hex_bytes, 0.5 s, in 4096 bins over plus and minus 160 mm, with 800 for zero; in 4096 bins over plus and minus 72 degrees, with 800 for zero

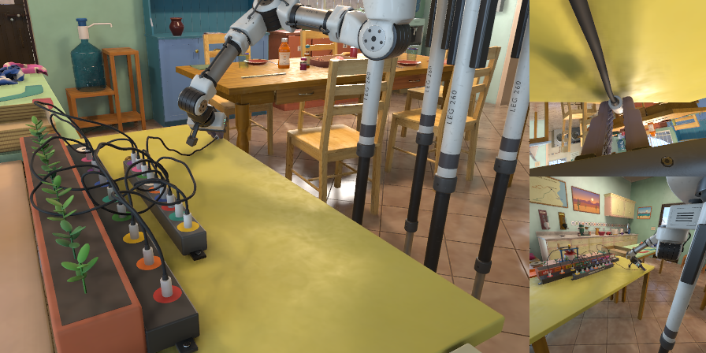R -150 417 1359, 20 64 74, -97 0 26, 13. Base. Camera 434, 0 38 92, 100 -1 0

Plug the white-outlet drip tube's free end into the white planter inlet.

6CC86C4C3802835829FF1800800800
